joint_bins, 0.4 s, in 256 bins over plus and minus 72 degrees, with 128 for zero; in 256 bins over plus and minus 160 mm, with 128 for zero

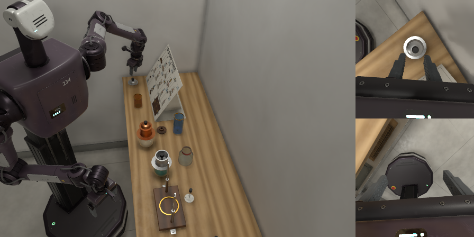R joints -9 5 -25 114 3 -104 22, 364 -90 101, 0 0 -100, 0 -100 0, 110. L joints 88 132 -127 67 -60 5 -149, -129 694 104, -21 -1 -98, -5 100 0, 36. Torso joints 822. Base. Camera 868 -423 1211, -34 61 -72, 84 55 6

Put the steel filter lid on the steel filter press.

128 128 128 128 128 128 128 255 129 127 126 124 128 130 127 82 128 128 128 128
